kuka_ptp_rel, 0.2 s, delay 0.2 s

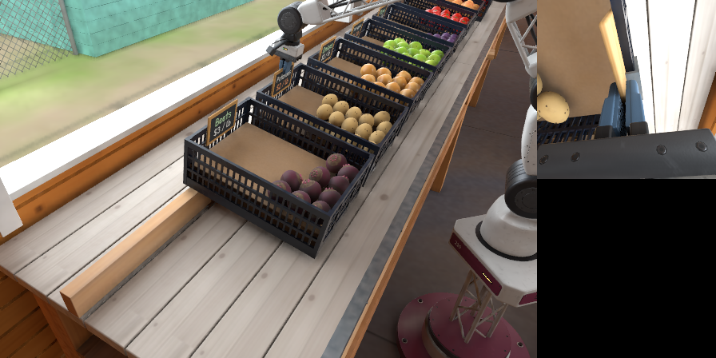R joints 41 8 21 83 -1 58 -86, 685 -587 282, 13 -13 -98, 70 -70 18, 4. Camera 1093 799 824, -20 -79 -58, -97 24 0

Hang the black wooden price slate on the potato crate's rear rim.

GRIP(0.2)
